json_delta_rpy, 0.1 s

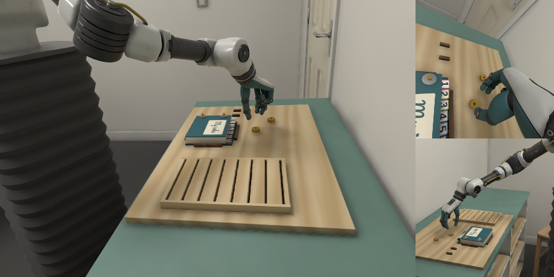R 387 -556 79, 0 0 -100, 100 -6 0, 38, tips 15 21 124, 23 73 125, 6 73 125, -10 40 67, -21 39 59. Base. Camera -333 -1018 404, 67 61 -43, 64 -76 -9

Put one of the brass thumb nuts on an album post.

{"arm": {"position": {"x": -0.2, "y": -1.3, "z": -2.1}, "rotation": {"roll": 0.0, "pitch": -0.1, "yaw": 1.8}}}
